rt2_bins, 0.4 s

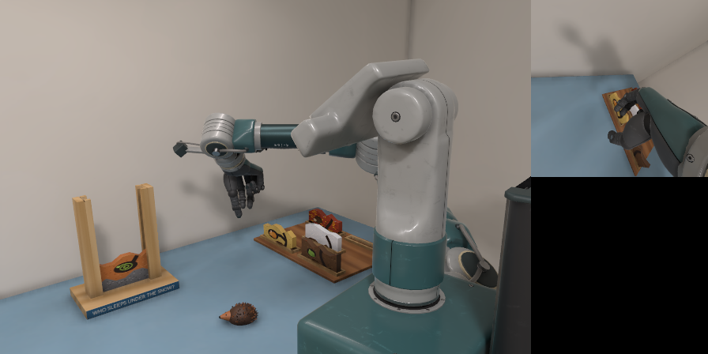R 613 -282 145, -6 -8 -99, 47 -88 4, 39, tips 15 20 125, 24 74 126, 7 74 126, -10 40 66, -21 39 59. Base. Camera -169 440 516, 67 -69 -27, -72 -69 -3

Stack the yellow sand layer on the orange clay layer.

0 133 52 114 128 131 31 152 128 128 128 128 128 128 128 128 128 128 128 128 128 128 128 128 128 128
